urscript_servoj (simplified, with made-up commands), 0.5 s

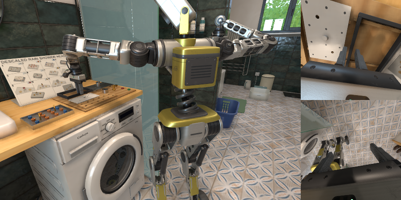R joints 149 88 -110 134 -60 116 -128, 241 -329 1130, 0 0 -100, 0 -100 0, 110. L joints -53 106 30 74 107 -70 122, 401 565 925, 0 0 -100, 76 65 0, 24. Torso joints 431. Base. Camera -689 356 1257, 90 -23 -37, -25 -97 -2
right: servoj([2.5948, 1.5426, -1.9189, 2.3309, -1.0491, 2.0224, -2.2354])
right: rq_move(0)
left: servoj([-0.9194, 1.8518, 0.5174, 1.2860, 1.8639, -1.2251, 2.1354])
left: rq_move(198)
set_torso([0.431])
set_base([0.000, 0.000, 0.0000])

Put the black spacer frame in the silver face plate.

left: servoj([-0.9165, 1.8513, 0.5181, 1.2868, 1.8623, -1.2285, 2.1362])
left: rq_move(254)
set_base([0.000, 0.000, 0.0004])
